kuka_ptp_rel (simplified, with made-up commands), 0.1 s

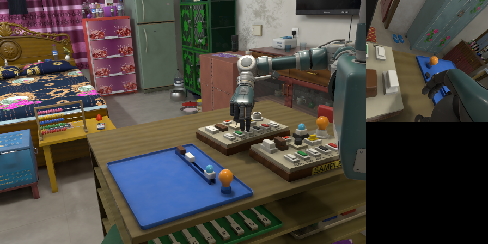R joints 81 95 -87 101 135 -82 -91, 354 -367 113, 0 14 -99, -1 99 14, 38, tips 15 20 125, 24 73 125, 6 73 125, -10 40 66, -22 39 60. Torso joints 598. Base. Camera 190 749 528, 32 -89 -33, -95 -32 -6

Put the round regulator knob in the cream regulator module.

PTP_REL {A1 -0.48, A2 -2.31, A3 0.21, A4 1.57, A5 -0.27, A6 -0.05, A7 -0.29}
